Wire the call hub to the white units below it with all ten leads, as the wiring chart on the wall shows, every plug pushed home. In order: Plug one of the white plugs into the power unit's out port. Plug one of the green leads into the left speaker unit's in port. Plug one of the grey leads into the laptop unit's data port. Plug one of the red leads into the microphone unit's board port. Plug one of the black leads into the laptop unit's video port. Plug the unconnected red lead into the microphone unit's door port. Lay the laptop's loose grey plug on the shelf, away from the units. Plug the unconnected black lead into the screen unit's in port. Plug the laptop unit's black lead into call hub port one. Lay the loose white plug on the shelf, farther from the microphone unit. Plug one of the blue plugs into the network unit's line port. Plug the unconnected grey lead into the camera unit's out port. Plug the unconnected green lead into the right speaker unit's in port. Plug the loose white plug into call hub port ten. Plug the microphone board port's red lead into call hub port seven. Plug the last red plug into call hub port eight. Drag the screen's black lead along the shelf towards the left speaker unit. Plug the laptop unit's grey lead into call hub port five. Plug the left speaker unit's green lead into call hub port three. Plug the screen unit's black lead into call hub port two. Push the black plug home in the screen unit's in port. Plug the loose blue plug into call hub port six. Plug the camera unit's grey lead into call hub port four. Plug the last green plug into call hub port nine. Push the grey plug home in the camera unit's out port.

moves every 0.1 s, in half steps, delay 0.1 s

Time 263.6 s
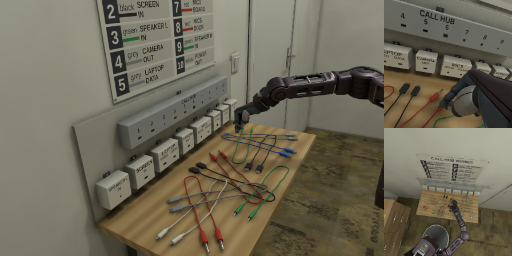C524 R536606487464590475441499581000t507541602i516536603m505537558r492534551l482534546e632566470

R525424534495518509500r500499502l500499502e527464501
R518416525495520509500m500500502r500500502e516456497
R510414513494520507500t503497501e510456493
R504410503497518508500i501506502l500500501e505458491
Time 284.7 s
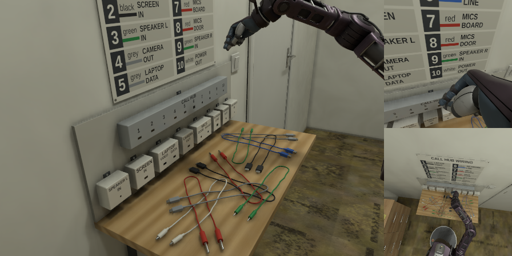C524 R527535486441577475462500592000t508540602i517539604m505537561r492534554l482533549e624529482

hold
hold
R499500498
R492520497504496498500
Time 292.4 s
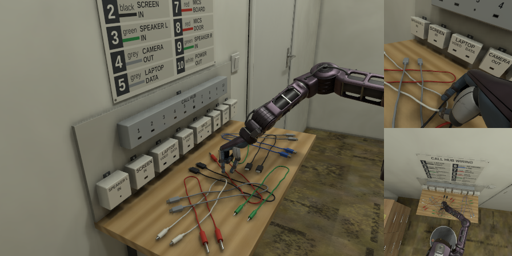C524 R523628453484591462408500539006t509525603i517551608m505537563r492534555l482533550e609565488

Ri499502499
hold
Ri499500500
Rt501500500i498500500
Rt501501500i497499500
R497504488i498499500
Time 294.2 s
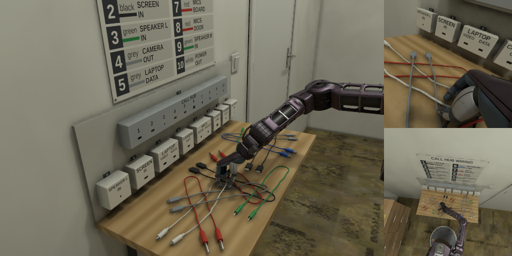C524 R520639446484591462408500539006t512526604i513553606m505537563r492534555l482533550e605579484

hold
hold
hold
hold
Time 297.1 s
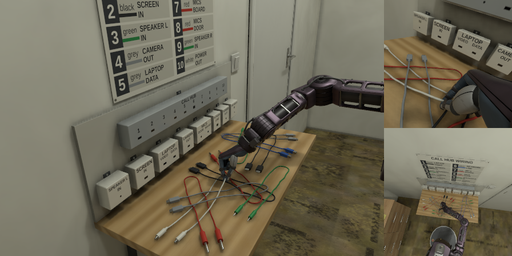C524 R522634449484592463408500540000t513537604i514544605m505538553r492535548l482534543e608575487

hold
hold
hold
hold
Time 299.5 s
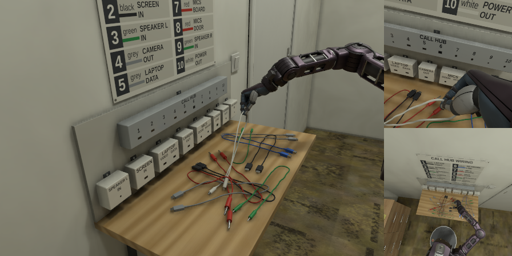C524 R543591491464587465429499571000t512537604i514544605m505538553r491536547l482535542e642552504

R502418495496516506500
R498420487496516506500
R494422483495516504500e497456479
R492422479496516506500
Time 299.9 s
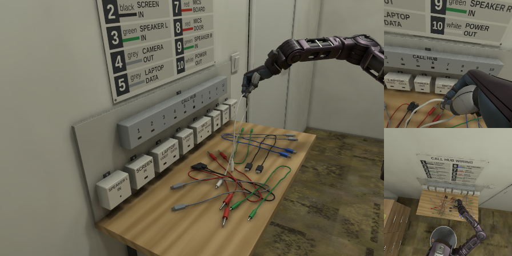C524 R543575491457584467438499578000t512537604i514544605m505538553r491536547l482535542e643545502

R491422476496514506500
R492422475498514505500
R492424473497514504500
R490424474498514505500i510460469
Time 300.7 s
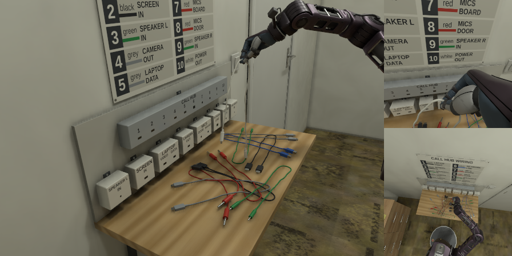C524 R540545483445579473455499589000t512537604i514544605m505538553r491536547l482535542e638529491

R494454483497508504500
R495456485499508503500
R495460485499508503500
R497474488
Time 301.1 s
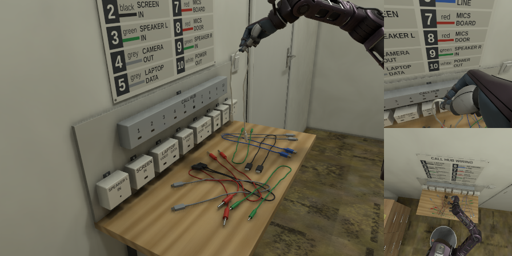C524 R538535481441577475460500592000t512537604i514544605m505538553r491536547l482535542e636525486

hold
Ri510460469
hold
hold
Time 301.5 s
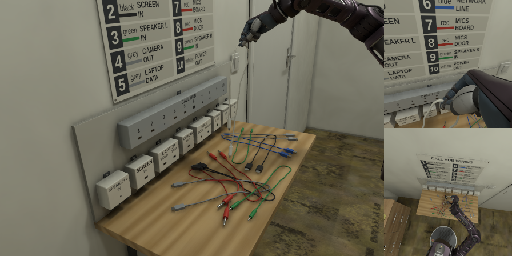C524 R538532479440576475462500592000t512537604i514544605m505538553r491536547l482535542e635523484

hold
hold
R498500496
hold
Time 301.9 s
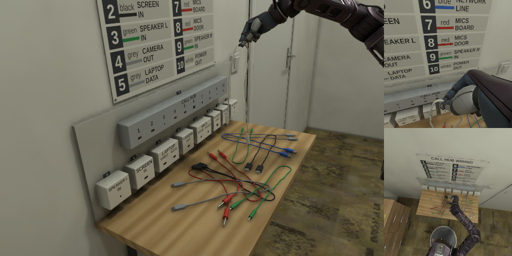C524 R538532479440576475462500592000t512537604i514544605m505538553r491536547l482535542e635523484

hold
Ri510460469
hold
hold
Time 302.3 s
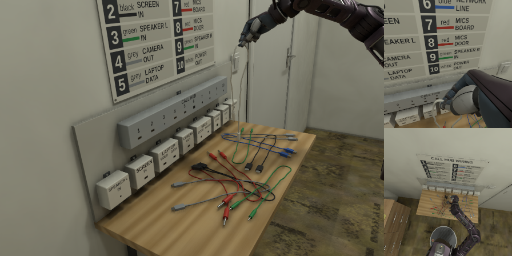C524 R538532479440576475462500592000t512537604i514544605m505538553r491536547l482535542e635523484

hold
hold
hold
hold
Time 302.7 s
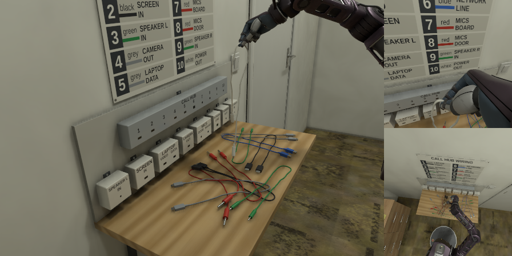C524 R538532479440576475462500592000t512537604i514544605m505538553r491536547l482535542e635523484

hold
Ri510460469
hold
hold
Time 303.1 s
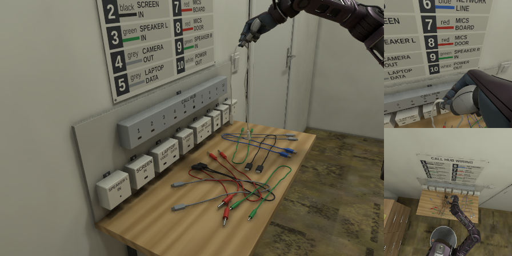C524 R538532479440576475462500592000t512537604i514544605m505538553r491536547l482535542e635523484

hold
hold
hold
hold
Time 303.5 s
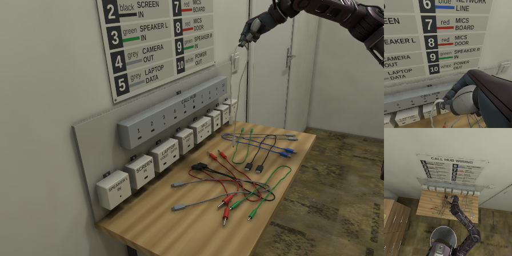C524 R538532479440576475462500592000t512537604i514544605m505538553r491536547l482535542e635523484

hold
Ri510460469
hold
hold
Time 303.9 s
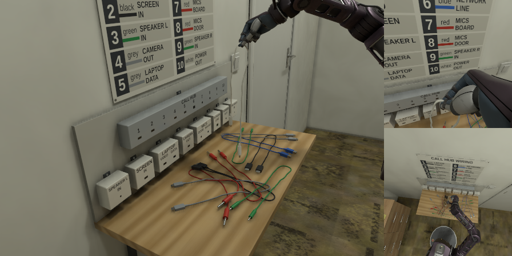C524 R538532479440576475462500592000t512537604i514544605m505538553r491536547l482535542e635523484

hold
hold
hold
hold
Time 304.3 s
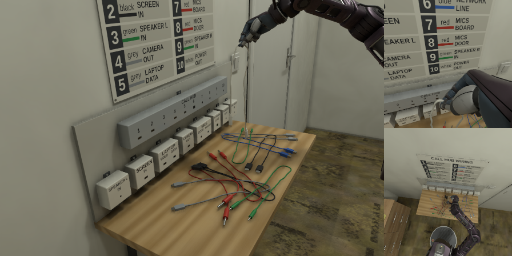C524 R538532479440576475462500592000t512537604i514544605m505538553r491536547l482535542e635523484

R501502506e505496497
R502506532498494496500i510460469e512496501
R506506568498490496500e520496506
R511500592499488498500e525498510
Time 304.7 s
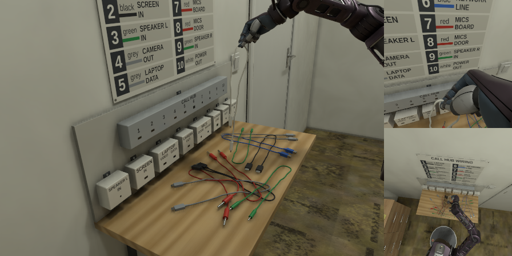C524 R538533482441577474461501592000t512537604i514544605m505538553r491536547l482535542e636523484

R513496589501490502500e523498511
R511494555502494504500e517498507
R505494520
hold
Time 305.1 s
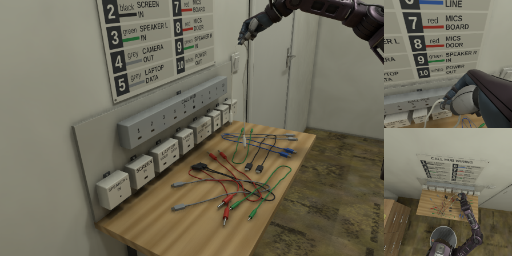C524 R540533499443577470454501589000t512537604i514544605m505538553r491536547l482535542e640523486

hold
Ri510460469
hold
hold
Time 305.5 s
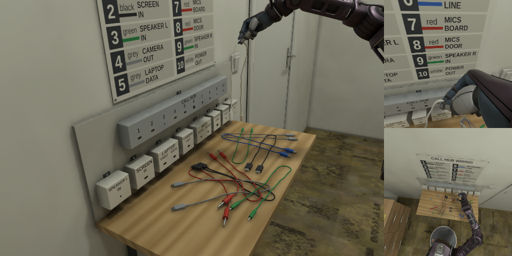C524 R540533499443577470454500589000t512537604i514544605m505538553r491536547l482535542e640522486

hold
hold
hold
hold
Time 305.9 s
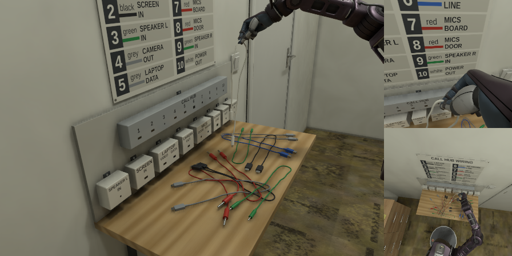C524 R540533499443577470454500589000t512537604i514544605m505538553r491536547l482535542e640522486

R502520499
R504544505i510460469
R510562511
R513568518502500499500
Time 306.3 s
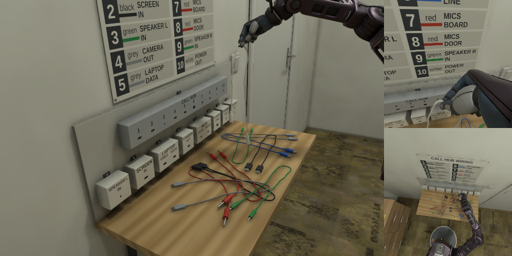C524 R541537499443577471454500589000t512537604i514544605m505538553r491536547l482535542e642524488

R520566528
R527560538503500496500e529520524
R530556544502500495500
R530554545502500495500
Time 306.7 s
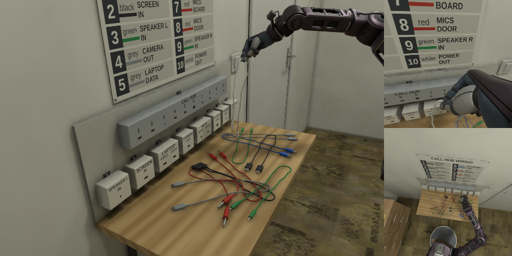C524 R545550506443577471454500589000t512537604i514544605m505538553r491536547l482535542e647528494

R530554545502500495500
R533554546502500495500i510460469
R533554546503500496500
R531554547503500496500
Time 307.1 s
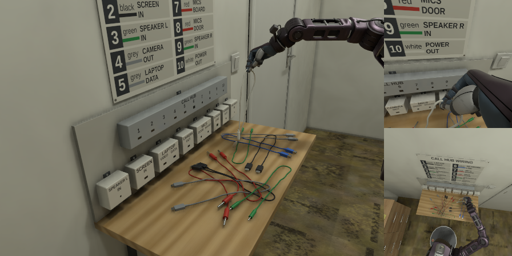C524 R551561516446580472454500589000t512537604i514544605m505538553r491536547l482535542e653534499

R531552547503500496500e524526517
R531552547502500495500
R532552544502500495500
R530552545503500496500
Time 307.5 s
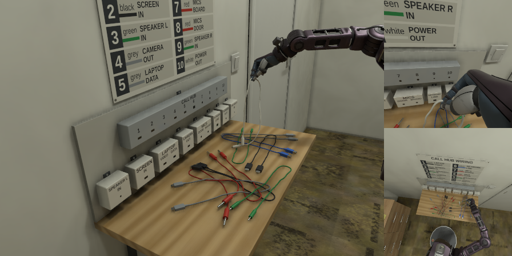C524 R558572526448581473454500589000t512537604i514544605m505538553r491536547l482535542e658540503

R531552547503500496500
R531554547503500496500i510460469
R530554545502502495500
R530554545504502494500
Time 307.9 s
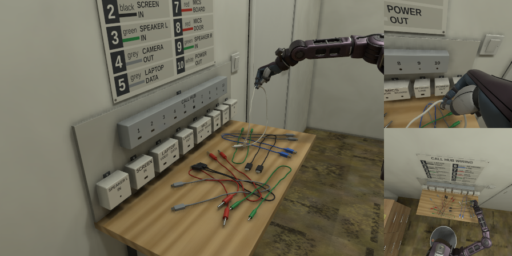C524 R564584536451583475454500589000t512537604i514544605m505538553r491536547l482535542e662547506

R530556544504500494500e509526509
R530558544504500494500e508526507
R528558540504500494500
R527560538506500493500
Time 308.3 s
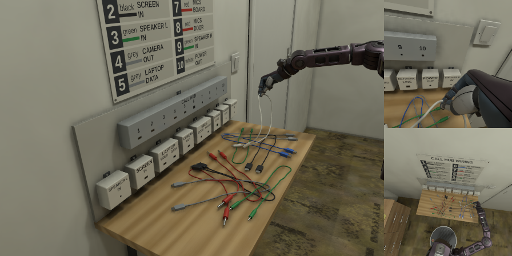C524 R570595545454586476455500589000t512537604i514544605m505538553r491536547l482535542e663553508

R524560537506500493500
R524562537505500491500i510460469
R524562537505500491500
R524562537505500491500
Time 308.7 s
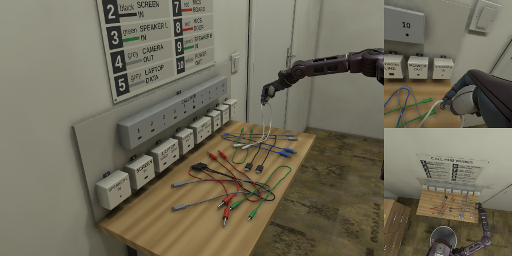C524 R576608554459589479454500589000t512537604i514544605m505538553r491536547l482535542e663560509

R526562536505502491500
R526562536505502491500
R524562537505500491500e483536501
R522560536506500493500e480536501
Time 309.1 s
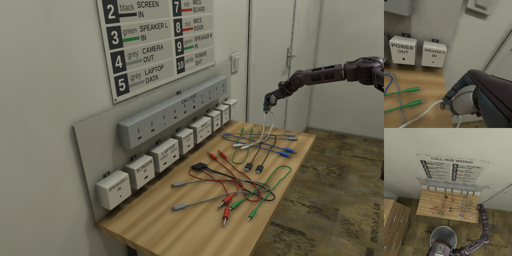C524 R581621562464591481455500589000t512537604i514544605m505538553r491536547l482535542e661568510

R520554533506500493500
R519544526506500493500i510460469
R511526515
hold
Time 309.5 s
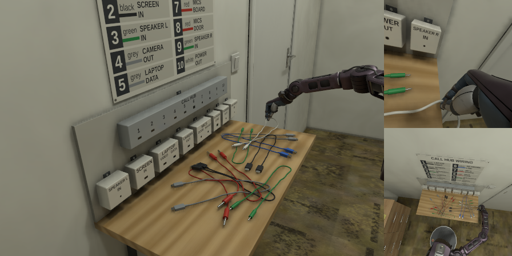C524 R586633569469594484454500589000t512537604i514544605m505538553r491536547l482535542e657575511

hold
hold
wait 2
R499496498
Ri510460469
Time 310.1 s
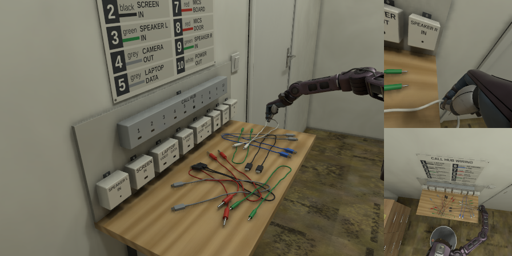C524 R586634570470594485454500589000t512537604i514544605m505538553r491536547l482535542e657576511

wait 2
Rt507536476i509463474r500500501l500500501
Rt503518490i504480489m500499504l501499503
Rt501494499i500504499m500500506r500499504l501498506
Rt501485500i499514500m500499508r500498504l501498506
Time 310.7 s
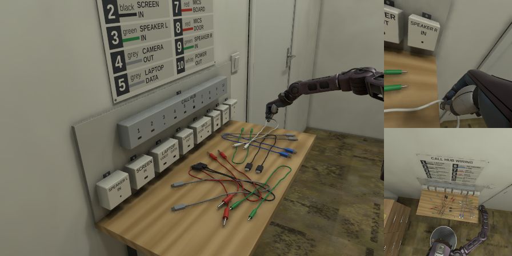C524 R586634570470594485454500589000t512536604i514543605m505537554r491536548l482535544e657576510

Rt500483500i498517500m500500505r500499503
Rt500488501i499512501
Rt500496500i500504500m500500501r500500502l500500501
Ri500499500
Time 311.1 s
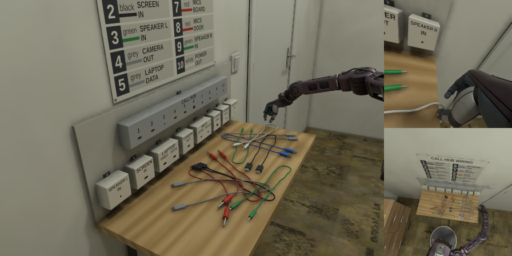C524 R586634570470594485454500589014t513521604i513558605m505537562r491535552l482533549e657576510

Rt500501500r500500502
hold
R500488496r500500501
R500470496
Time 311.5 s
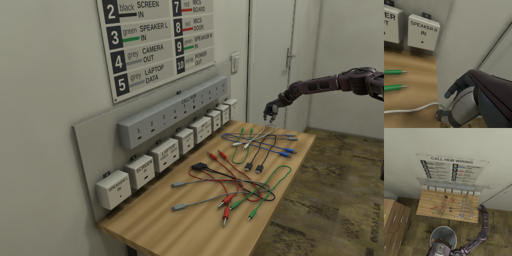C524 R586634570470594485454500589014t513521604i513558605m505537562r491534554l482533550e657576510

R500450496r500499501
R501432497
R500428496
R498436496
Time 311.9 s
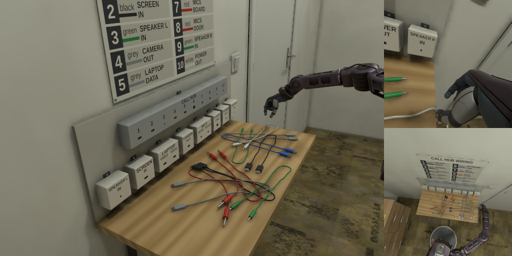C524 R586627570469594485455500589014t513521604i513558605m505537562r491534555l482533550e659571511

R498458496
R498480496
hold
R501498497
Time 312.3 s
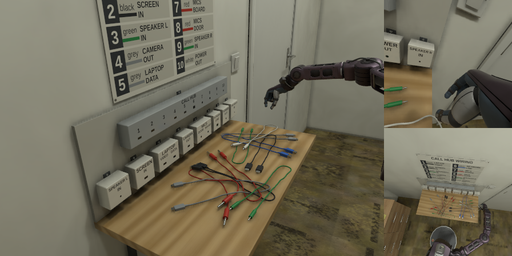C524 R586617570470594485454500589014t513521604i513558605m505537562r491534555l482533550e659567510

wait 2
Rt499497501i499505501
Rt499487502i499515502
Rt500477501i500524500
Rt501474498i501524497
